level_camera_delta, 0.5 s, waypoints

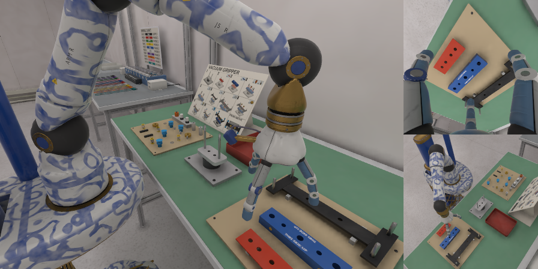R 138 296 331, -1 100 0, 72 1 70, 142, tips 0 -82 147, 71 41 147, -71 41 147. Base. Camera 1269, -1 44 90, 100 1 0

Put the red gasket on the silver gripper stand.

R490525437500521499500i500500500m500500500 B500500500
